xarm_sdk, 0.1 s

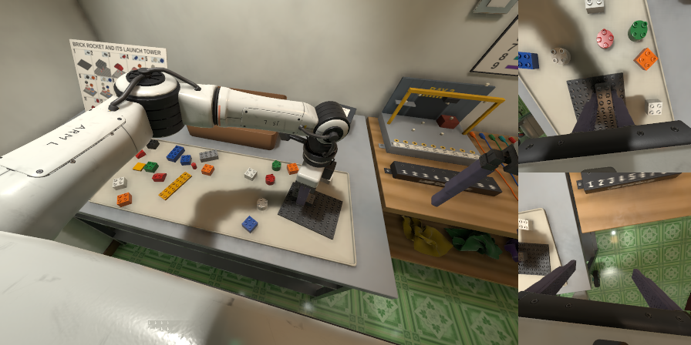R 399 -359 168, 0 0 -100, -29 -96 0, 128. L 449 -38 30, 1 -1 -100, 97 -22 1, 31. Base. Head 14 52. Camera 141 19 497, 60 15 -78, 25 -97 0
right.set_servo_cartesian([398.7, -358.9, 168.0, 179.8, -0.2, -17.1])
right.set_gripper_position(850)
left.set_servo_cartesian([449.1, -38.3, 30.3, 179.6, 0.4, 77.2])
left.set_gripper_position(203)
base.move(0.0, 0.0, 0.0)
head.move(14.3, 51.6)

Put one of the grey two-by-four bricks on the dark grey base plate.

right.set_servo_cartesian([400.0, -359.0, 167.3, 179.8, -0.1, -17.2])
left.set_servo_cartesian([447.9, -37.5, 14.3, 179.9, 0.3, 77.1])
left.set_gripper_position(0)
